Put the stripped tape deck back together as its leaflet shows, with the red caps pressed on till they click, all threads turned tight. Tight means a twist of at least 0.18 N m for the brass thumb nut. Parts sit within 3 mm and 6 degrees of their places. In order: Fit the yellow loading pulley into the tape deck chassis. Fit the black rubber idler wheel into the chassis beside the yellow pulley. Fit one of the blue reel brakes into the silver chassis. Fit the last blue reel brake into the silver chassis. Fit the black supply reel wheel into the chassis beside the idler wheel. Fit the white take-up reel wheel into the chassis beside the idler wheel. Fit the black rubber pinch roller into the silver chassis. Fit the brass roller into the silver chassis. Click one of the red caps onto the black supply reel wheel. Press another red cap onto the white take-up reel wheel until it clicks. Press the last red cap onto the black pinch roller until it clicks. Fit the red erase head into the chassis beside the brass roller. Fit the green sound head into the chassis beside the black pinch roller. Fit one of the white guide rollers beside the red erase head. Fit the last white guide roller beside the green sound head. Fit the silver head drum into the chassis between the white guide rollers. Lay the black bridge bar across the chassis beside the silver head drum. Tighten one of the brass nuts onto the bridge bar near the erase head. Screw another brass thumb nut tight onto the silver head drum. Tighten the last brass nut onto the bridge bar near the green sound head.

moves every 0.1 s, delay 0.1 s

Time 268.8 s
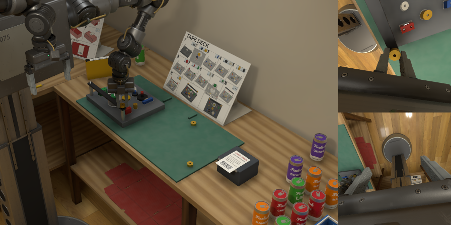C535 R409707580500600500428500430110e374623529 L449810704500600500600500498023e484697741

L500500500500569500500
L500500500500568500500
L500500500500569500500
L500500500500568500500
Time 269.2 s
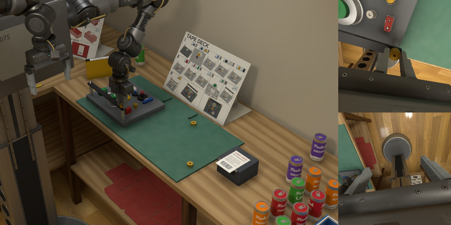C535 R409707580500600500428500430110e374623529 L449810704500600500562500421023e484697741

L500500500500569500500
L500500500500568500500
L500500500500569500500
L500500500500568500500
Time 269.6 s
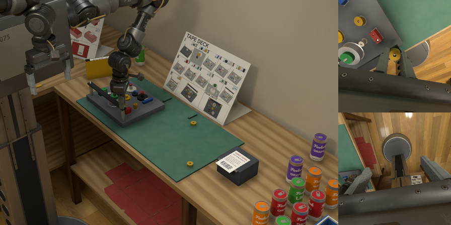C535 R409707580500600500428500430110e374623529 L449810704500600500477500403023e484697741

L500500500500568500500
L500500500500569500500
L500500500500569500500
L500500500500569500500
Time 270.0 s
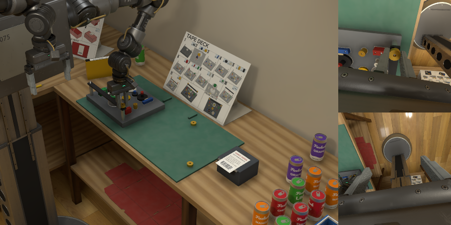C535 R409707580500600500428500430110e374623529 L449810704500600500410500457023e484697741

L500500500500568500500
L500500500500564500500
L500500500500544500500
hold
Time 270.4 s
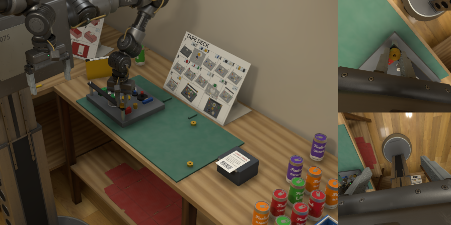C535 R409707580500600500428500430110e374623529 L449810704500600500408500540023e484697741

L500500500500504500500
hold
hold
L500500500500494500511
L500500500500486500500
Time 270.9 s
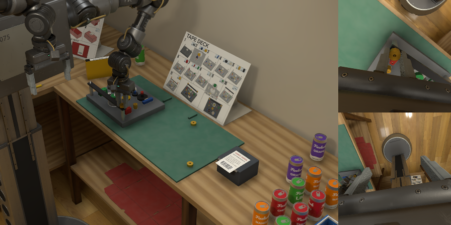C535 R409707580500600500428500430110e374623529 L449810704500600500412500548023e484697741

L500500500500467500500
L500500500500450500500
L500500500500439500500
L500500500500437500500
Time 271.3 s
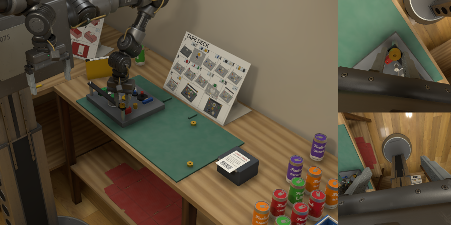C535 R409707580500600500428500430110e374623529 L449810704500600500402500522034e484697741

L500500500500436500500
L500500500500436500500
L499500500500436500500
L499500500500436500500
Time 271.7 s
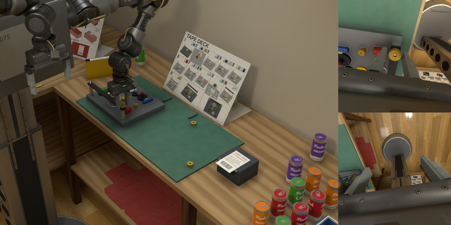C535 R409707580500600500428500430110e374623529 L449810704500600500424500435034e484697741

L499499500500436500500
L500499499500436500500
L500500500500436500500
L500500500500437500500
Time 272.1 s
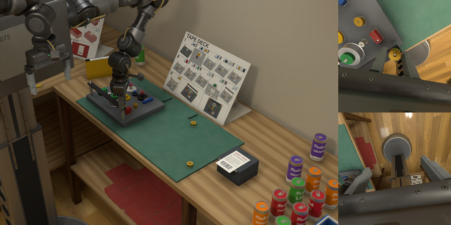C535 R409707580500600500428500430110e374623529 L449810704500600500498500400034e484697741

L500500500500436500500
L500500500500436500500
L500500500500436501500
L500500500500436501500
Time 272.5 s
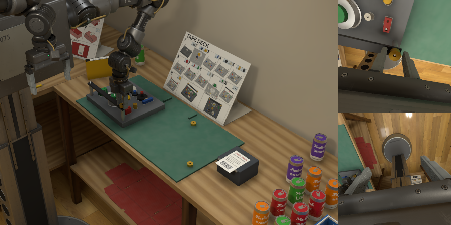C535 R409707580500600500428500430110e374623529 L449810704500600499572499431034e484697741

L500499499500437500500
L500500500501436500500
L499500500501436500500
L500500500500436500500
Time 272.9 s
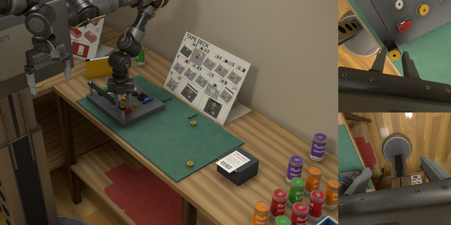C535 R409707580500600500428500430110e374623529 L449810704500600500600500507034e484697741

L500500500500436500500
L500500500500440500500
L500500500500460500500
L499499500500481500500
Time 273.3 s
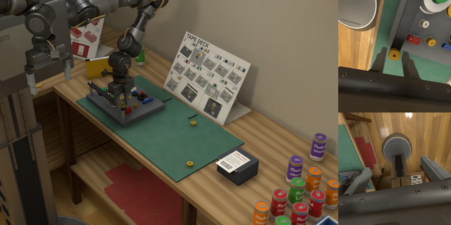C535 R409707580500600500428500430110e374623529 L449810704500600500570500572034e484697741

hold
L500500500
hold
hold
L500500499500502500466
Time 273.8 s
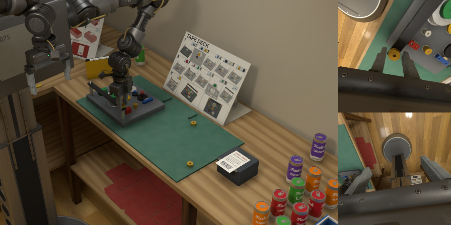C535 R409707580500600500428500430110e374623529 L449810704500600500549500587034e484697741

L500500499500503500500
L500500499500509500500
L500499500500517500500
L500499500500534500500
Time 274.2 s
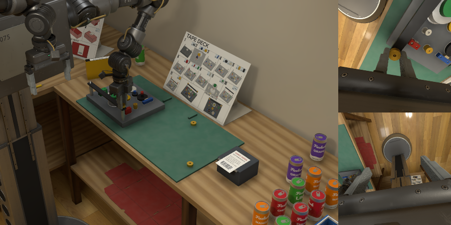C535 R409707580500600500428500430110e374623529 L449810704500600500551500586024e484697741

L500500500500550500500
L500500500500561500500
L500500500500564500500
L500500500500564500500
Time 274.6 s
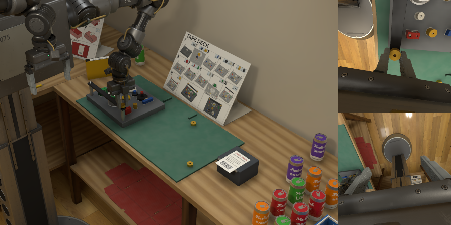C535 R409707580500600500428500430110e374623529 L449810704500600500590500543023e484697741

L500500500500564500500
L500500500500564500500
L500500500500564500500
L500500500500564500500
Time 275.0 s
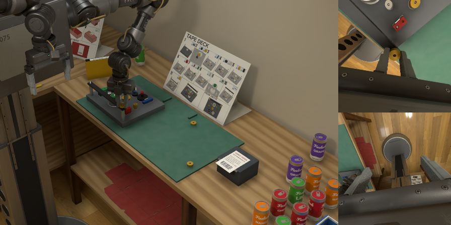C535 R409707580500600500428500430110e374623529 L449810704500600500592500462023e484697741

L500500500500564500500
L501500500500564500500
L501500500500564500500
L501500500500564500500
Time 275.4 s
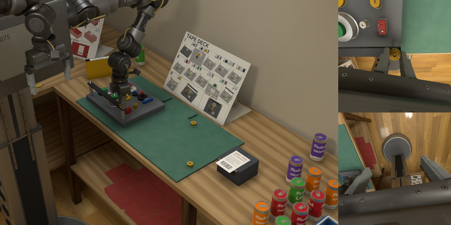C535 R409707580500600500428500430110e374623529 L449810704500600500533500406023e484697741

L501500500500564500500
L501500500500564500500
L501500500500564500500
L501500500500564500500
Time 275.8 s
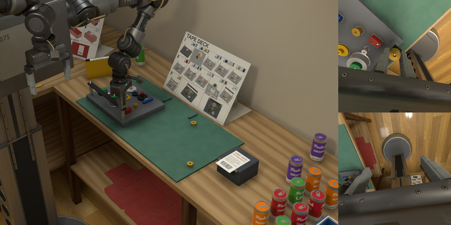C535 R409707580500600500428500430110e374623529 L449810704500600500452500412023e484697741

L500500500500563500500
L500500500500553500500
L500500500500539500500
L500500499500523500500
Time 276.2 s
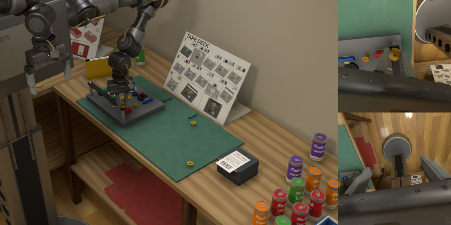C535 R409707580500600500428500430110e374623529 L449810704500600500406500465023e484697741

hold
L500500500500498500500
hold
hold
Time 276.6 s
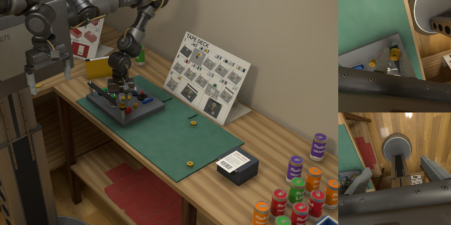C535 R409707580500600500428500430110e374623529 L449810704500600500401500490024e484697741

hold
hold
hold
L500500500500499500514
hold
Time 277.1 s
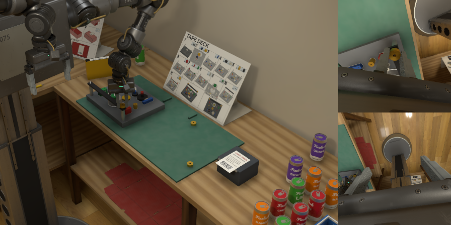C535 R409707580500600500428500430110e374623529 L449810704500600500401500487023e484697741

hold
hold
L499498500
L500489500
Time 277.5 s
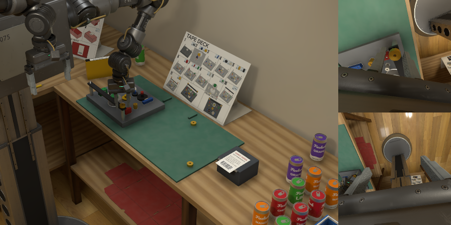C535 R409707580500600500428500430110e374623529 L449810704500600500401500487037e484697741

L502480497500498500500
L514480486500487500500
L527487472500475500500
L539496463500465500500
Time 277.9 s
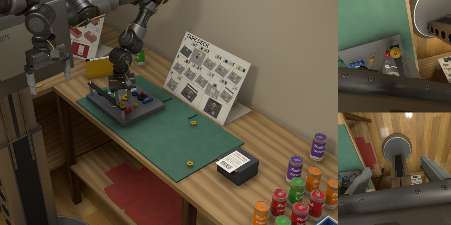C535 R409707580500600500428500430110e374623529 L452804701500600500403500477037e486692740

L543501460501461500500
L548506458501457500500
L551509454501454500500
L552512452501452500500
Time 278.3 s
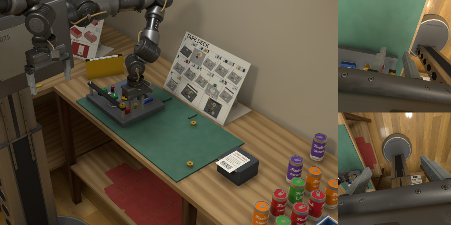C535 R409707580500600500428500430110e374623529 L468805686500600500426500433037e487700737

L552513450501451500500
L551515450501452500500e512543461
L551516450500452500500e517530456
L551518450500453500500e522519450
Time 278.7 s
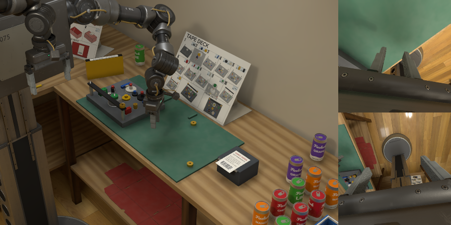C535 R409707580500600500428500430110e374623529 L485809670500600500473500404037e490719726

L551519451500453499500e521515448
L550520452501454499500e517516446
L550521453501454499500e513517445
L544523457500459499500e508518448
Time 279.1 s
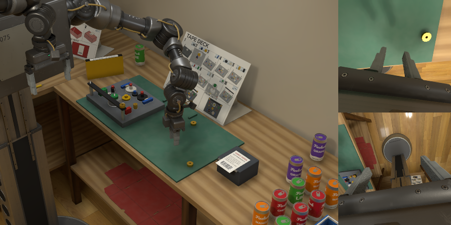C535 R409707580500600500428500430110e374623529 L504816651499600500533500406037e497726707

L538524464500465499500
L526522475500475499500
L515519486500485499500
L506514494
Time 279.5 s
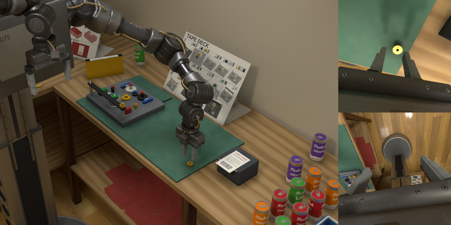C535 R409707579500600500428500430110e374623529 L519825637499600500573501431037e499732689

hold
hold
hold
hold
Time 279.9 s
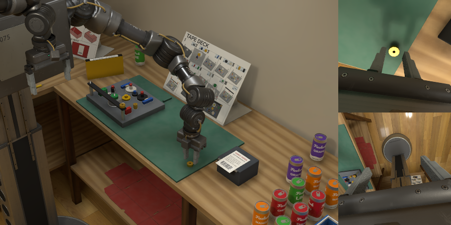C535 R409707580500600500428500430110e374623529 L521828635500600500576500435037e499734686

L498507499
L497513498
L497516499
L499513499
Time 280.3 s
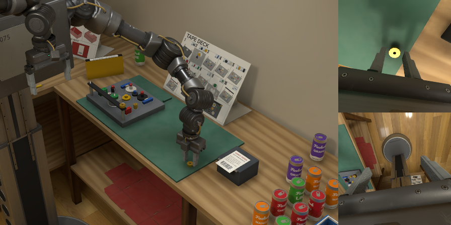C535 R409707580500600500428500430110e374623529 L520831635500600500576500435037e498735685

hold
L500503500
hold
hold
L500499500500500500463
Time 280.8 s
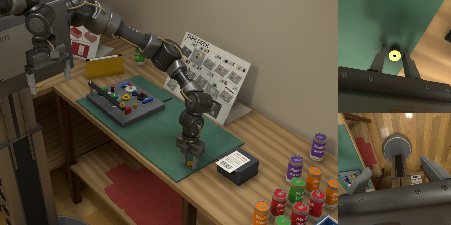C535 R409707580500600500428500430110e374623529 L520834635500600500576500435037e497737684

hold
hold
hold
hold
hold
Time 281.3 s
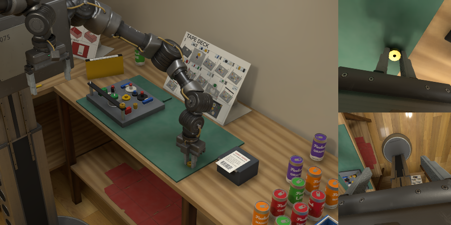C535 R409707580500600500428500430110e374623529 L520834635500600500576500435024e497737684

L497494503500498500500
L493484508500495500500
L483475521500486500500
L470471537500475500500
L458471551500465500500
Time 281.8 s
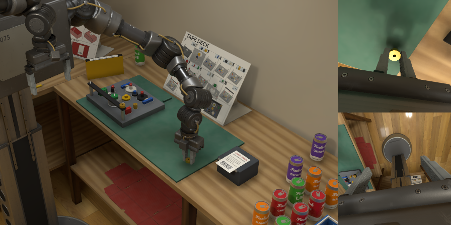C535 R409707579500600500428500430110e374623529 L518829638500600500581500441023e497735690

L452473558500461500500
L450475560500459501500
L450478560500459501500
L450479559500458501500
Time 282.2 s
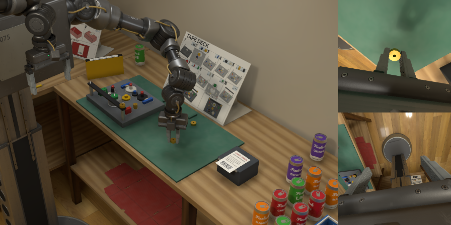C535 R409707580500600500428500430110e374623529 L501819658501600500599499484023e494727714

L449481560499458501500
L449482561499458501500
L450483561499458501500
L449485560500458501500
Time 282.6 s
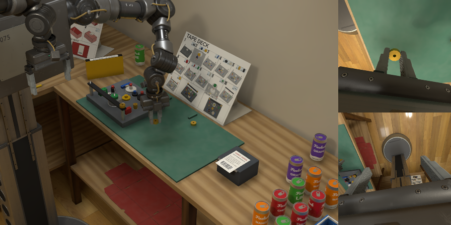C535 R409707579500600500428500430110e374623529 L485812678501600500595499531023e489709733

L449486560500458501500
L449488560500458501500
L450489561500457500500
L450492562500457500500
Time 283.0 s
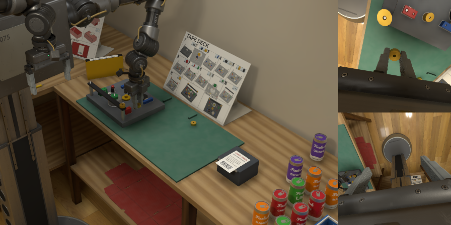C535 R409707580500600500428500430110e374623529 L464806703500600500559500580023e489688738

L451496562500458499500
L454502559500460499500
L459509551500466499500
L470516537500475499500
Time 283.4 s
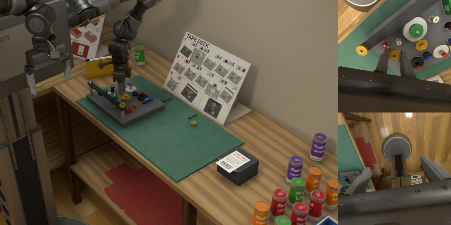C535 R409707580500600500428500430110e374623529 L445805726499600500508500600023e486687741

L482519521500485500500
L493517508500493500500
L498509502
hold
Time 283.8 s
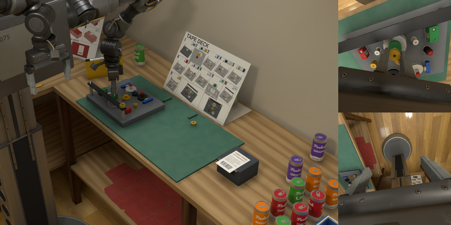C535 R409707580500600500428500430110e374623529 L437810736500600500484500599023e480696745

hold
hold
L500500500
L500501500
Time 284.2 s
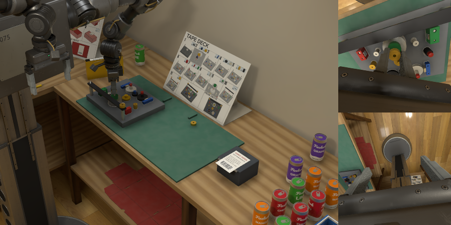C535 R409707580500600500428500430110e374623529 L437812736500600500483500599023e480697745

L501502500
L501503500
L500505500
L499506500
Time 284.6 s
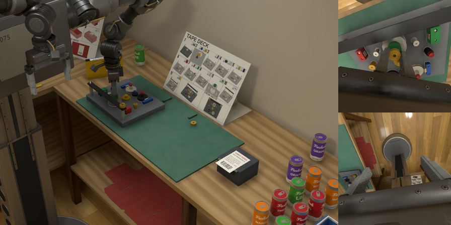C535 R409707580500600500428500430110e374623529 L437813736500600500483500599023e480697745

L499506500
L500504500
L500502500
L500500500
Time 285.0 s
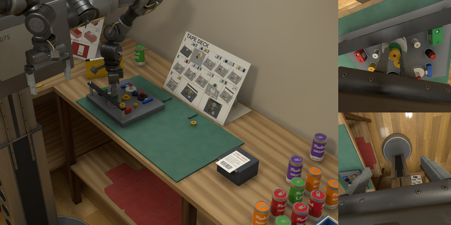C535 R409707580500600500428500430110e374623529 L437815736500600500483500599024e479699746

hold
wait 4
L500500500501515500500
L500500500501531500500
L500500500501548500500
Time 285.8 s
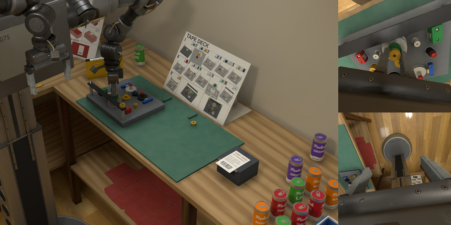C535 R409707580500600500428500430110e374623529 L437815736500600500494500600023e479699746

L500500500501558500500
L500500500500564500500
L500500500500567500500
L500500500500567500500
